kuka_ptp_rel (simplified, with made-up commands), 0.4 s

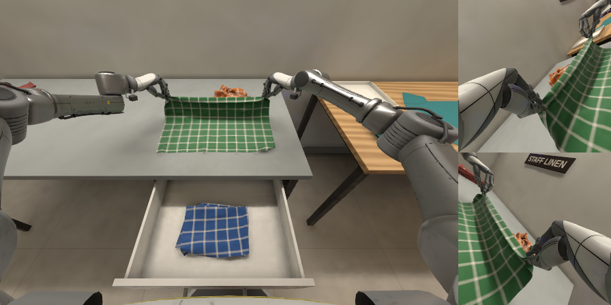R joints 65 46 -57 70 97 -26 -22, 876 -175 931, 35 33 -88, 64 60 48, 0, tips 17 43 135, 26 54 136, 6 54 135, -11 52 131. L joints 78 56 -107 60 33 24 67, 870 295 931, 37 -30 -88, -68 56 -48, 0, tips 17 -41 136, 25 -56 136, 6 -55 136, -11 -52 131. Torso joints 667. Base. Head 0 49. Camera 137 0 1362, 66 0 -75, 0 -100 0

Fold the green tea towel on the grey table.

R: PTP_REL {A1 0.16, A2 4.55, A3 -0.57, A4 7.85, A5 0.15, A6 -5.36, A7 2.26}
R: GRIP(0.3)
L: PTP_REL {A1 4.64, A2 5.73, A3 -5.18, A4 9.25, A5 -5.06, A6 0.82, A7 3.26}
